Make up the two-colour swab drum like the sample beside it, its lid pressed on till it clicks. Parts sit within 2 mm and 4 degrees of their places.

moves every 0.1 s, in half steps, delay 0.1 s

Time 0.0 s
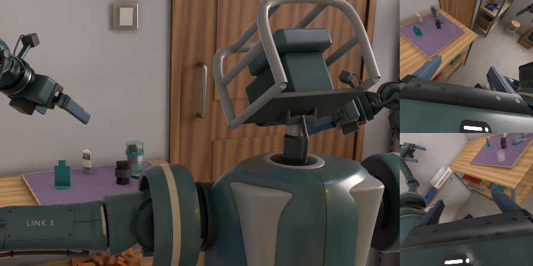C514 R558578595410543504520533592110e643618573 L433562551545559568583502444110e409589470

hold
R500496500 L500496500
R500486500e500486500 L500486500e500486500
R500474500e501474498 L500474500e500474500
R500462500e500462500 L500462500e500462500
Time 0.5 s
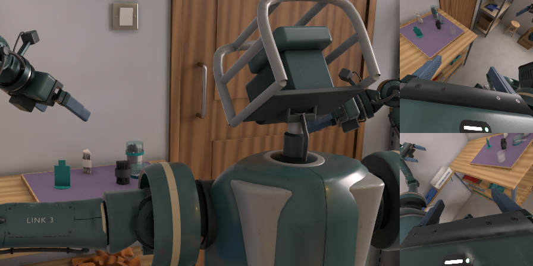C514 R558575595410543504520533592110e642617574 L433559551545559568583502444110e409588470

R500452500e498454504 L500452500e500454500
R500448500e498450504 L500448500e500448500
R500450500e499452502 L500450500e500452500
R500452500e499454502 L500454500e500454500
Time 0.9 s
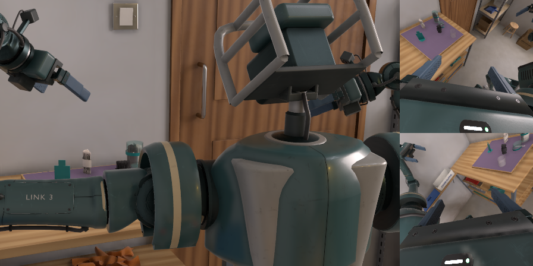C514 R558564595410543504520533592110e642604574 L433548551545559567583502444110e409576470

R500456500e500456500 L500456500e500456500
R500458500e501458498 L500458500e500458500
R500456500e501456498 L500456500e500456500
R500454500e500454500 L500454500e500454500
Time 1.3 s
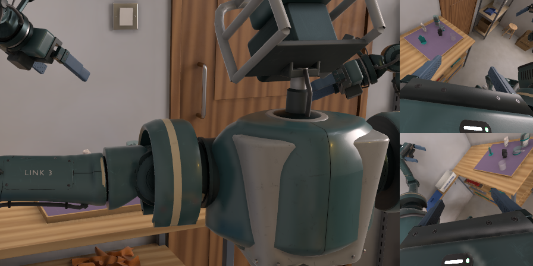C514 R558554595410543504520533592110e642595574 L433538551545559568583502444110e409566470

R500454500e500454500 L500454500e500454500
R500456500e500456500 L500456500e500456500
R500458500e500456500 L500458500e500458500
R500462500e501460498 L500460500e500460500
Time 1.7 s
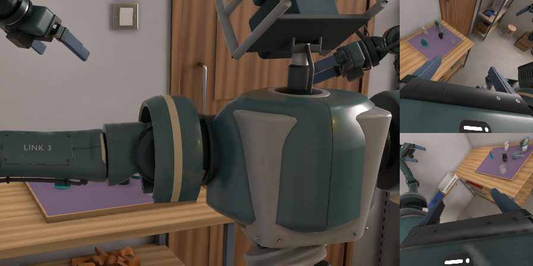C514 R558545595410543504520533592110e642585574 L433529551545559568583502444110e409557470

R500468500e503466495 L500468500e501466498
R500480500e503478495 L500482500e501480498
Re502492496
L500498500
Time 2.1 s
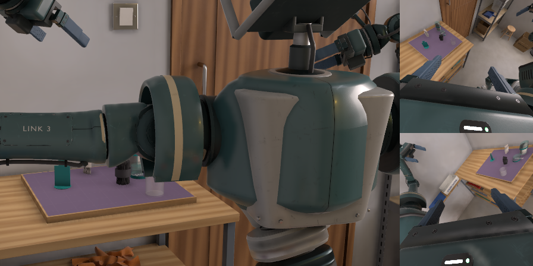C514 R558540595410543504520533592110e643580574 L433524551545559568583502444110e409552469

hold
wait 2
B500500501
B500498504
B501495510
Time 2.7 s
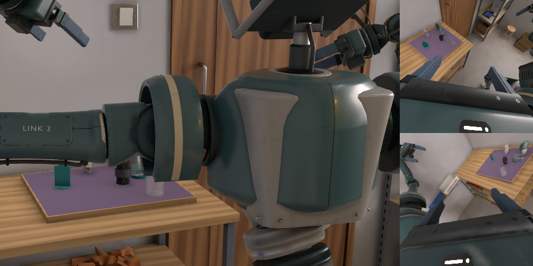C514 R558540595410543504520533592110e642580574 L433524551544559568583502444110e409552469

B501492516
B501489522
B502486527
B503483533
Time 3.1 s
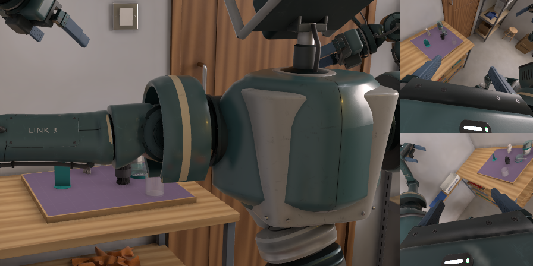C514 R556540596410543500516533593110e642580579 L433524547542559569585502448110e413552465

B503480538
B503477543
B504475549
B505473553
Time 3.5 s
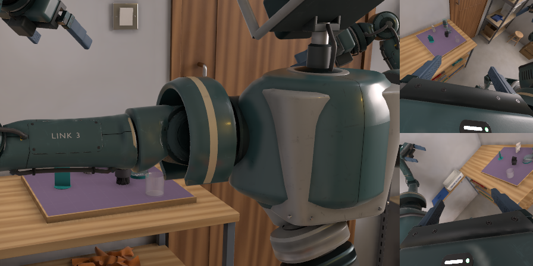C514 R551540602410543489504533594110e638580598 L436524537532559574591502459110e428552451

B505471557
B505469561
B505468565
B506466568
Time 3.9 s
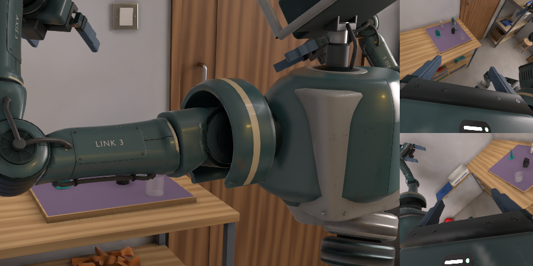C514 R544540607414543473487533594110e629580619 L441524524519559579597502476110e449552437

B507464571
B507463572
B507462575
B507461576
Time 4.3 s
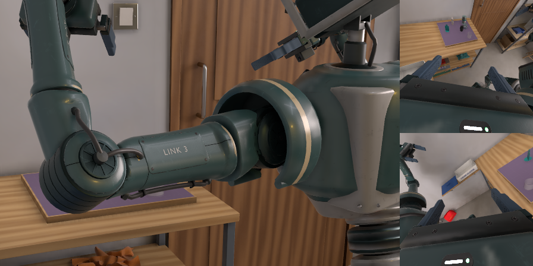C514 R533540612421543456468533589110e614580642 L450524509502559581600502497110e477552426

B507460578
B508460579
B508460579
B508460579
